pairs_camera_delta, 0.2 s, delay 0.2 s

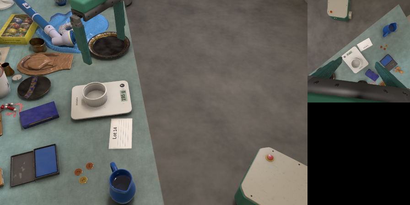R -138 -158 775, 1 67 74, -59 60 -54, 128. Camera 1547, 1 -66 -75

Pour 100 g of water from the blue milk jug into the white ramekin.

position x=+10 y=+70 z=-7 rotation rx=-8.3 ry=+11.8 rz=-2.0
